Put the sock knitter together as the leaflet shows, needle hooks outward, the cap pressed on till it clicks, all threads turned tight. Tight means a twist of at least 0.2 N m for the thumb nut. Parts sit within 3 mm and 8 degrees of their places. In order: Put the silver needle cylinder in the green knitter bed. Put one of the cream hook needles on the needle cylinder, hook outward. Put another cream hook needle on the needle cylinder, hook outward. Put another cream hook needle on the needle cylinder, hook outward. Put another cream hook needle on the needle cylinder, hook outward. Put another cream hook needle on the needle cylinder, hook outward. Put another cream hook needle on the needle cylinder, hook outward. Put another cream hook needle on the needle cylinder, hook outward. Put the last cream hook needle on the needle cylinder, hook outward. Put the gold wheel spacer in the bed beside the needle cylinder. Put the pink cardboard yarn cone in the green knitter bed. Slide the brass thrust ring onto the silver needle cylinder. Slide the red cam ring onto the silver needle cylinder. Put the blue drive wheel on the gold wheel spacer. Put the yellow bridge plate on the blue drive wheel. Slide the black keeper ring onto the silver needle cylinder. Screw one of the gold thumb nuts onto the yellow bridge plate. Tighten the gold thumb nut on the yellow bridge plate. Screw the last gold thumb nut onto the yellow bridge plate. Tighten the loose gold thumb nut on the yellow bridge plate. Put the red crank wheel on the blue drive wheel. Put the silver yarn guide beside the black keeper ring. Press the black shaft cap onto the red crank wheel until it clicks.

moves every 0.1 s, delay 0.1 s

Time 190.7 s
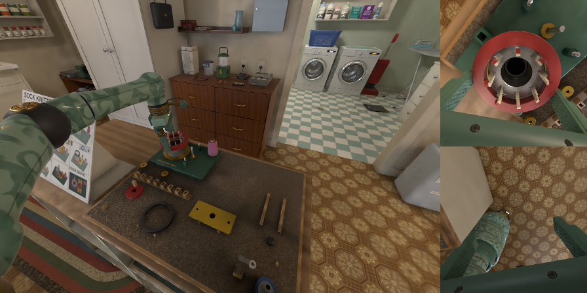C537 R610559258499600500591501459110e628524191 L450595387509600501509500400109e409539323

L501500499500500501500
L501500500500500503500
L501499500500500505500
L500500500500500505500
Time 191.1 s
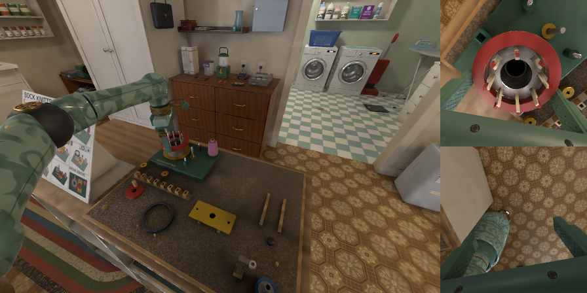C537 R610559258499600500591501459110e628524191 L451595387505600501509500400109e411539324

L500501499500500504500
L500502499
L499502499
hold
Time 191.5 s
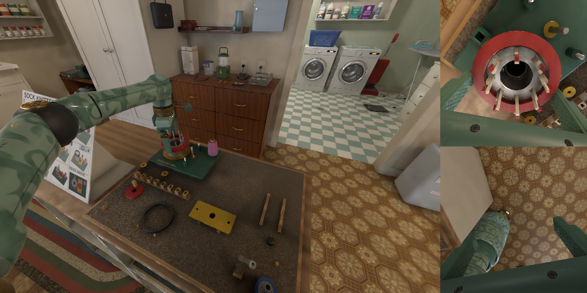C537 R610559258499600500591501459110e628524191 L451596387500600501509501400109e412539324

hold
L500499500
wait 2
L500504499
L500510499
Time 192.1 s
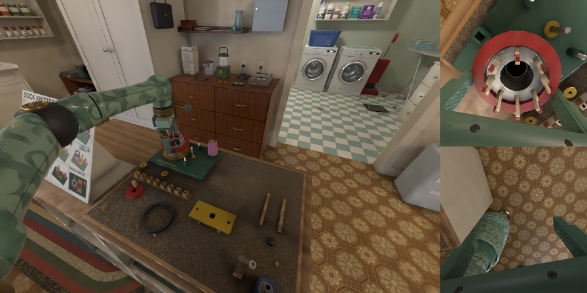C537 R610559258499600500591501459110e628524191 L451597387500600501509501400109e413539325

L499512500
L499511500
L500511500
L500510500e501502500
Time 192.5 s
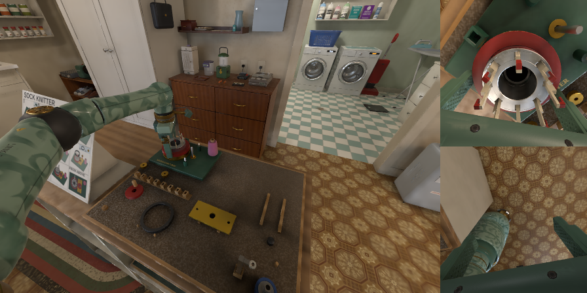C537 R610559258499600500591501459110e628524191 L450603387500600501509501400109e413541325

L499506500
L499501500
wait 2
L500500500500500500510
hold
L498500499
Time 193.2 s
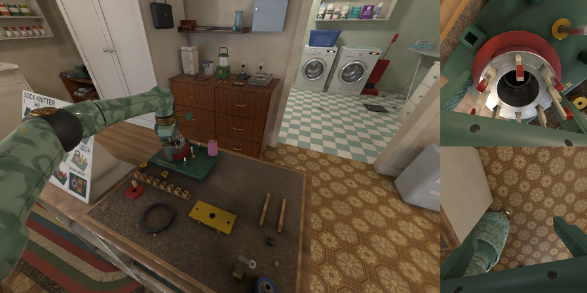C537 R610559258499600500591501459110e628524191 L450605387501600500509500400109e413542325

L494499499
L493493500
L496485500
L500476499
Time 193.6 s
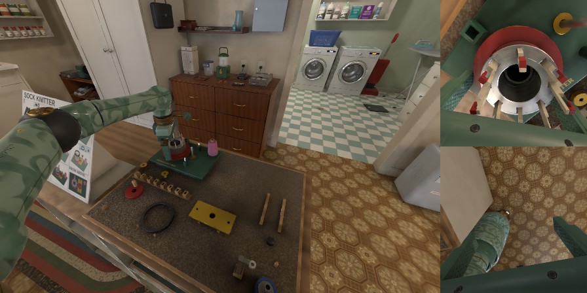C537 R610559258499600500591501459110e628524191 L449604387501600500509500400110e412542324

L501468499
L500465499
L500464499
L502471496
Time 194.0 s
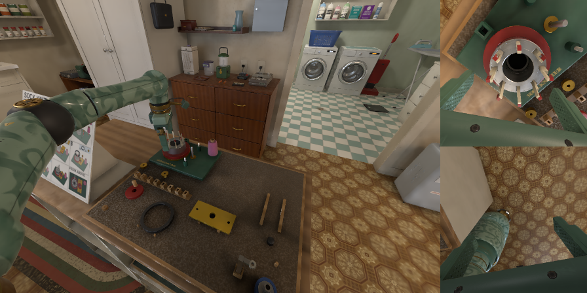C537 R610559258499600500591501459110e628524191 L449591387501600501509501400110e411536324

L507483489
L513492479
L521497468e487493493
L526500460500500500460
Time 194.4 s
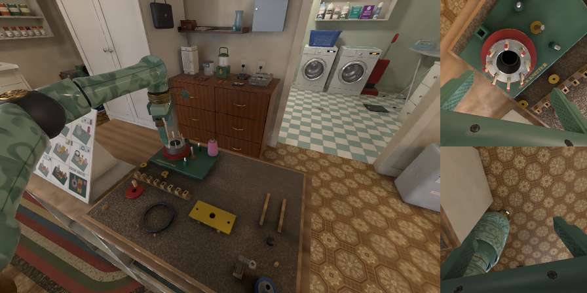C537 R610559258499600500591501459110e628524191 L453583380500600501509501400110e408531322

L529501456499500500460
L530501455499500500460
L530501454499500499460
L530502454499500499461
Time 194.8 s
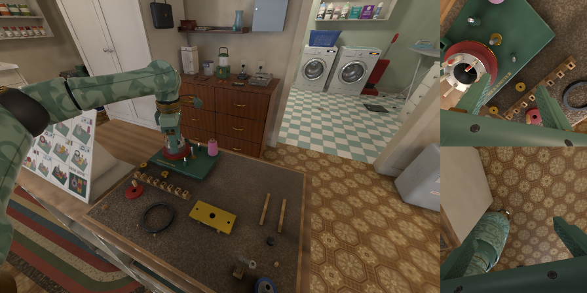C537 R610559258499600500591501459110e628524191 L466583361500600501509501400050e405530320

L530502454
L531502454
L530502455
L531502454
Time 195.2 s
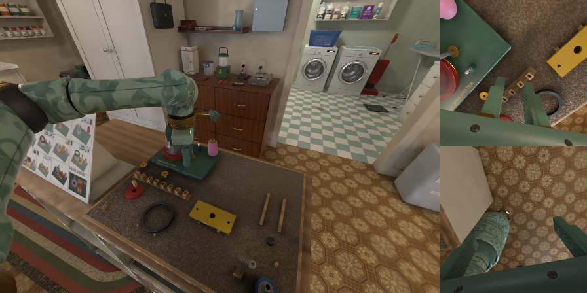C537 R610559258499600500591501459110e628524191 L477584343501600501509501400026e407528321

L531502454
L531502454
L531502453
L531502454
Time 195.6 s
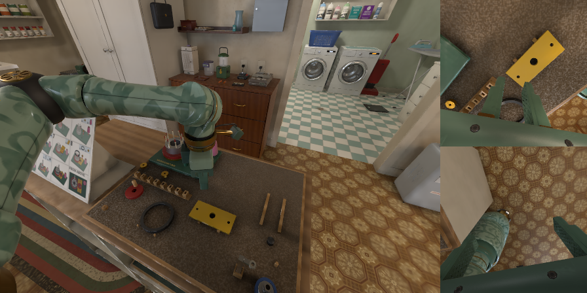C537 R610559258499600500591501459110e628524191 L492585320500600501509500400026e421523326

L531502454
L531502453
L531501454
L531502454
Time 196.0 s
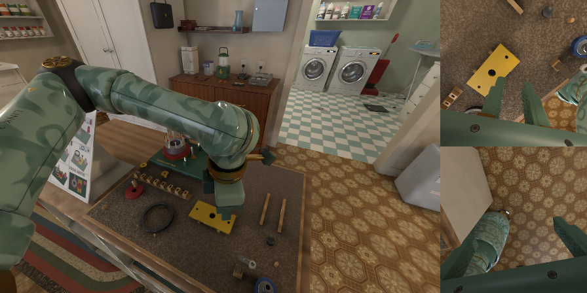C537 R610559258499600500591500459110e628524191 L503586303500600500509500400026e436520327

L531502453
L529502456
L526502461
L520504470
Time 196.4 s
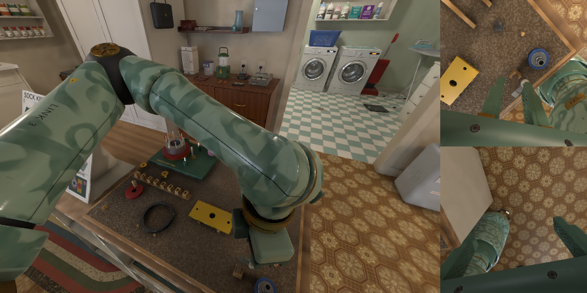C537 R610559258499600500591501459110e628524191 L516587283500600500509500400026e459515324

L512506481
L506513491
L503522497
L501526499
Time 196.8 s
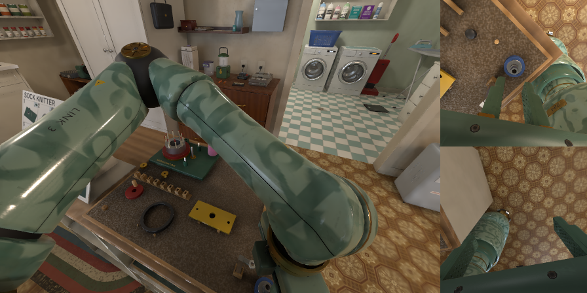C537 R610559258499600500591501459110e628524191 L522590274500600500509500400026e470516321

L500523499
L500515499
hold
hold
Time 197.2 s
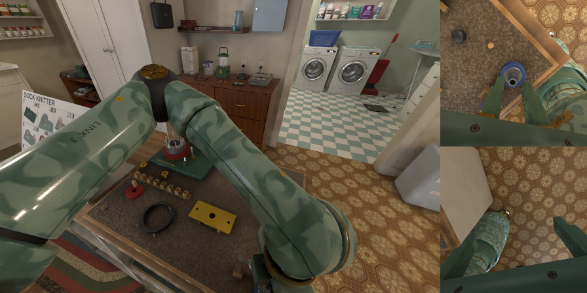C537 R610559258499600500591501459110e628524191 L522600274500600499509499400026e472523322

hold
L500500500500505500500
L500501500500510500500
L499501500500513500500
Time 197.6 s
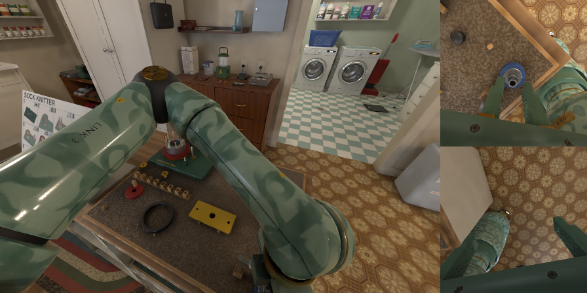C537 R610559258499600500591501459110e628524191 L522600274501600499503499400026e472524323

L499501500500515500500
L500501499500516500500
L500500500500516500500
L499500500500516500500
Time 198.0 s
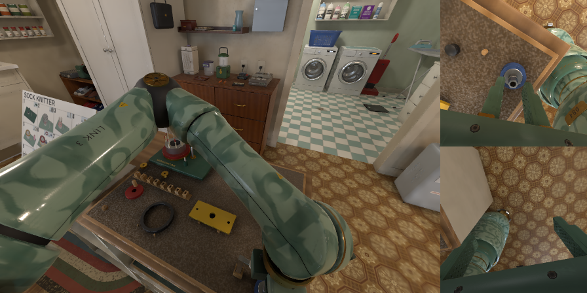C537 R610559258499600500591501459110e628524191 L522601274500600499480499402026e472527323

L499501500500515500500
L500502500500514500500e499510502
L500502500500513500500
L500506499500508500500
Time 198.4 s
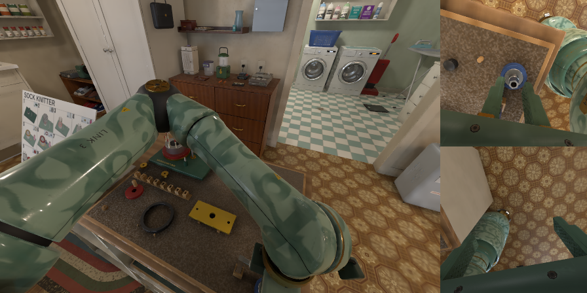C537 R610559258499600500591501459110e628524191 L522601274500600498461499408026e471529324

L500510499
L499507499
hold
L499500500
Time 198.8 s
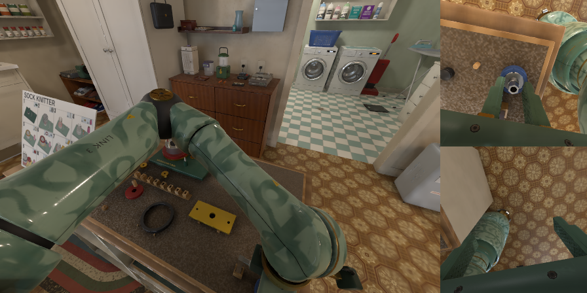C537 R610559258499600500591501459110e628524191 L522604274500600498454499411026e471533324

L500500500500500500474
hold
hold
hold
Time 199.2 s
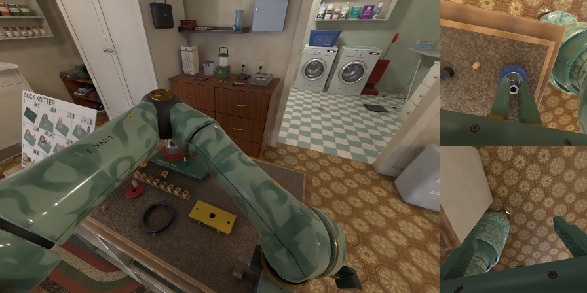C537 R610559258499600500591501459110e628524191 L522605274500600498454499411012e471533324

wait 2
L500492500
L500484500
L499472499
L499463499
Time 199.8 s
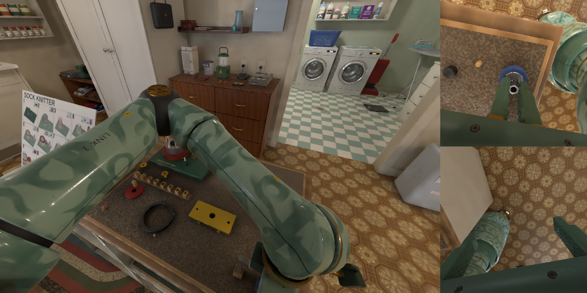C537 R610559258499600500591501459110e628524191 L522601274500600498454499411012e471530324

L500460499
L499463500500500500500e492476497
L496472506500499500500
L493483515500498500500
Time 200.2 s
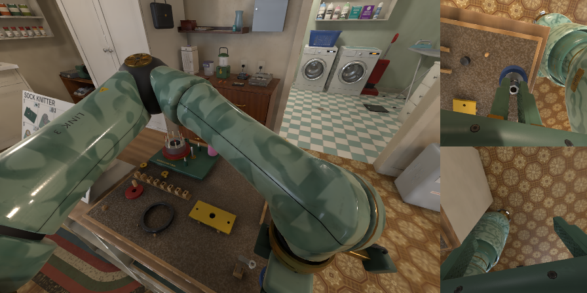C537 R610559258499600500591501459110e628524191 L522585274501600499454499411012e468518323

L486491529500496500500
L480497541500494500500
L477500546500492500500
L475501549501492501500
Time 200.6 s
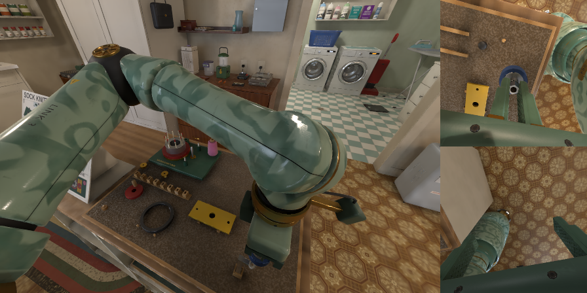C537 R610559258499600500591501459110e628524191 L516580286501600498460499409012e455516326

L475502549501492501500
L475503549500492501500
L475503550500492501500
L475503550501492500500
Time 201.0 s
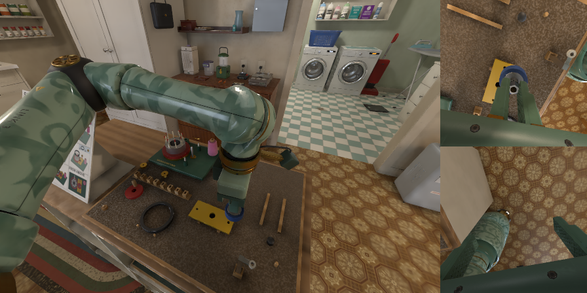C537 R610559258499600500591501459110e628524191 L505581310501600498473498404012e432522327

L475503549501492500500
L475502550501492501500
L475502551501492501500
L476502550501493500500
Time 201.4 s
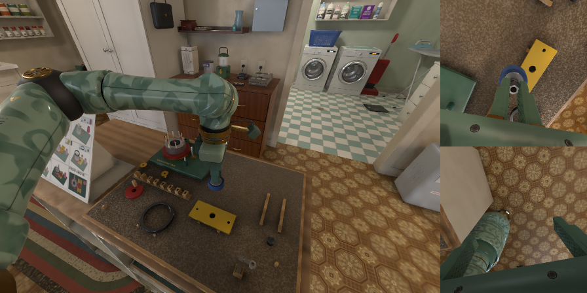C537 R610559258499600500591501459110e628524191 L494582333501600499485499401012e420526326

L476502549501492500500
L476502549501492500500
L475502550501492500500
L475503549501492501500
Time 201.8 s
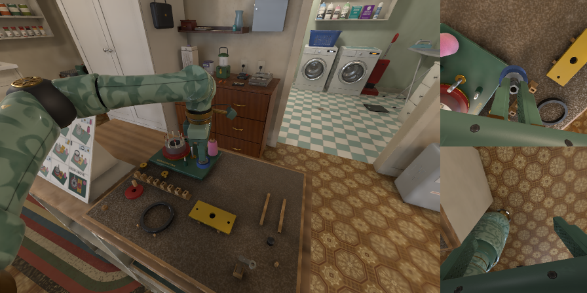C537 R610559258499600500591501459110e628524191 L484583355501600499496499400012e417529325

L477503547501493501500
L480504543502493500500
L485505532502495500500
L491505519501497500500
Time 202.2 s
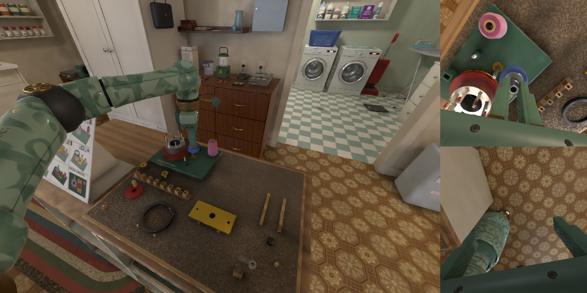C537 R610559258499600500591501459110e628524191 L475585373501600499506499400012e419531326

L496503509
hold
hold
hold
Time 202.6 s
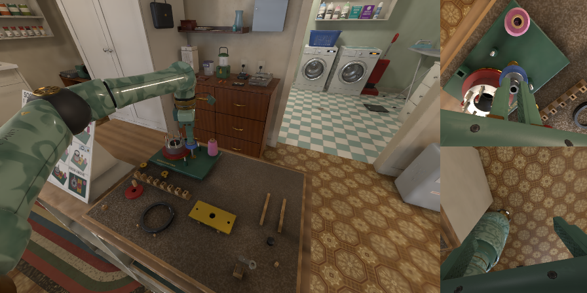C537 R610559258499600500591501459110e628524191 L472586379501600500509500400012e421532327

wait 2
L500501500
L499503500
L499505500
L500506500
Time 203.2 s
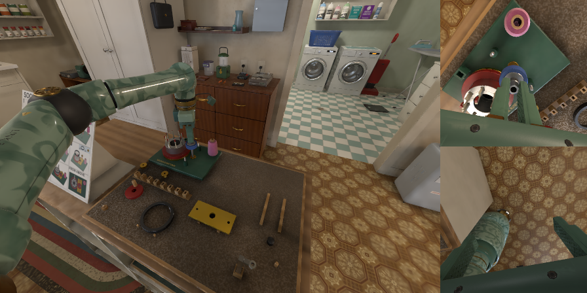C537 R610559258499600500591501459110e628524191 L472587379501600500509500400012e421533327

hold
L500500499
hold
hold
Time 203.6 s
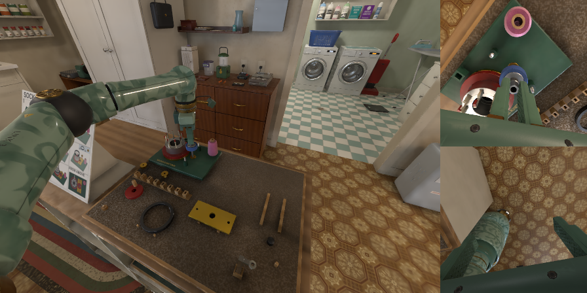C537 R610559258499600500591501459110e628524191 L472589379501600500509500400012e421534327

L500507500
L500514500
L500517499
L500516499
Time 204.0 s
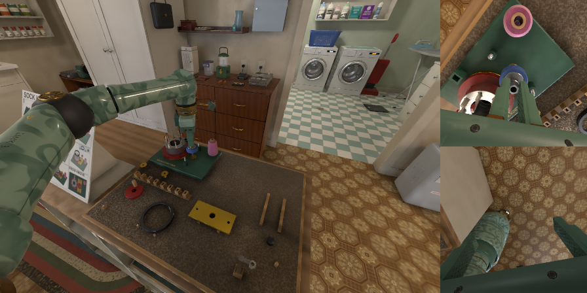C537 R610559258499600500591501459110e628524191 L473592379501600500509500400012e421535327

L500516499
L500515499
L500508499
L500502499
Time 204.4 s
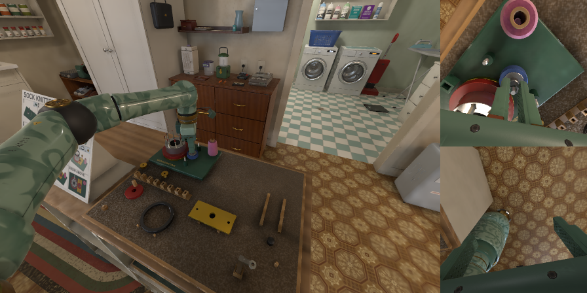C537 R610559258499600500591501459110e628524191 L473599379501600500509500400012e421539327

hold
hold
L500501499500500500512
hold
L500500500
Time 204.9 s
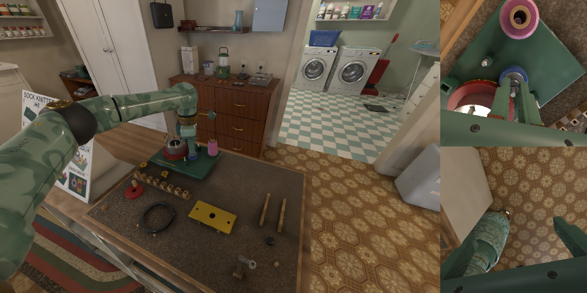C537 R610559258499600500591501459110e628524191 L473600379501600500509500400024e421540327

hold
L500491500
L500478499
L500468499
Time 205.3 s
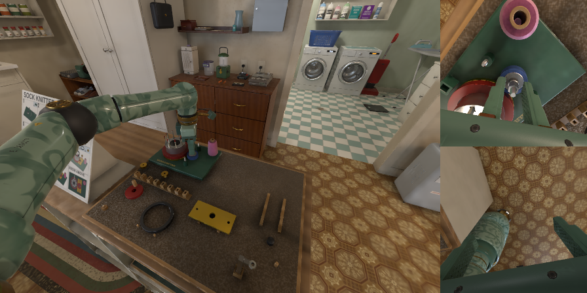C537 R610559258499600500591501459110e628524191 L473599379501600500509500400024e421539327

L499465499
L500471495500501500500
L502483487500503500500
L504493479500505500540
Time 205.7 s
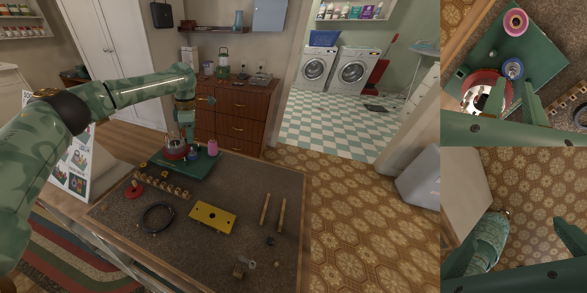C537 R610559258499600500591501459110e628524191 L473585378501600500508500400024e420533327

L505499473499507500540
L506507466499509500529
L507515459500511501500
L509520452500512500500
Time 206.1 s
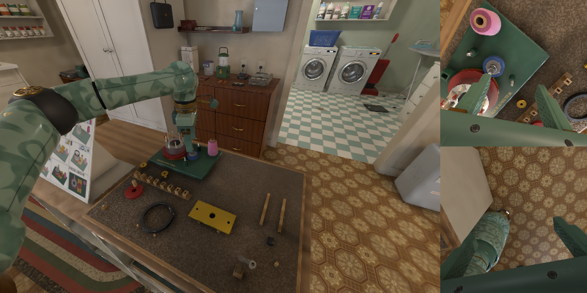C537 R610559258499600500591501459110e628524191 L475585366501600500498500400065e414532325

L509522450499513500500
L509523450499513500500
L510524449499513500500
L510523450499513500500e500507500
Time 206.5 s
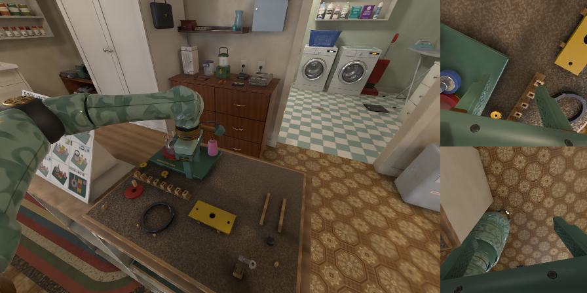C537 R610559258499600500591501459110e628524191 L479594344501600501479501402065e409536323

L509522452499512500500
L507518460499510500500
L505513472499507500500
L503507484499504499500
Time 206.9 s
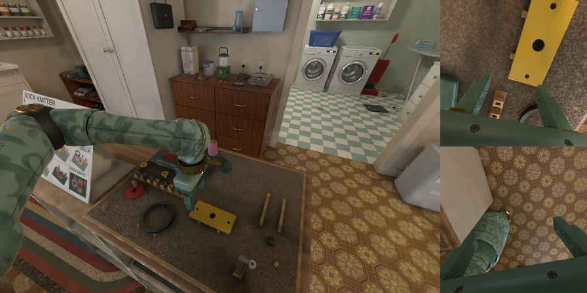C537 R610559258499600500591501459110e628524191 L482604324501600500462500408065e410540324

hold
hold
hold
L500504500
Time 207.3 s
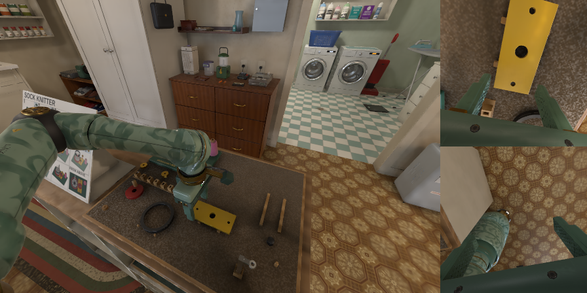C537 R610559258499600500591501459110e628524191 L483606320502600499458500409065e410541324

L500508499
L500509500
L500507500
L500504500
